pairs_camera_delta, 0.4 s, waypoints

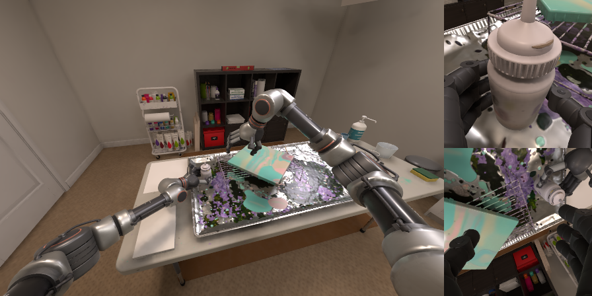R 83 7 640, -26 62 74, -96 -24 -14, 90, tips 0 -55 145, 23 53 147, 0 53 147, -23 53 146. L -92 156 852, 64 -11 76, 74 35 -57, 52, tips 0 36 145, 23 -32 146, 0 -34 147, -23 -34 147. Base. Camera 654, 0 -85 -53

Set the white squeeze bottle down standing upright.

R: position x=+7 y=-1 z=-1 rotation rx=+0.7 ry=-0.4 rz=+0.5 grip=+4 thumb thumb_x=+0 thumb_y=-2 thumb_z=+0 index index_x=+0 index_y=+3 index_z=+0 middle middle_x=+0 middle_y=+3 middle_z=+0 ring ring_x=+0 ring_y=+2 ring_z=+0 | L: position x=+0 y=+9 z=+5 rotation rx=-0.1 ry=+0.1 rz=+0.1 grip=-15 thumb thumb_x=+0 thumb_y=-26 thumb_z=-6 index index_x=+0 index_y=+13 index_z=-3 middle middle_x=+0 middle_y=+15 middle_z=-3 ring ring_x=+0 ring_y=+17 ring_z=-4 | base forward=+0 left=+0 turn_left=+0.0
